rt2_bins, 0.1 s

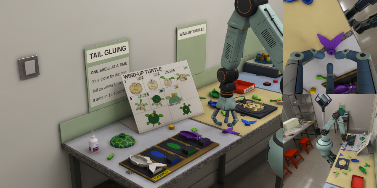R 303 -135 38, 0 -1 -100, -13 99 -1, 30, tips 0 -23 133, 20 11 133, -20 12 132. Base. Camera -163 1538 823, 45 -82 -34, -88 -47 -3

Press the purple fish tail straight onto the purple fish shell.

0 128 129 126 128 128 131 202 128 128 128 128 128 128 128 128 128 128 128 128
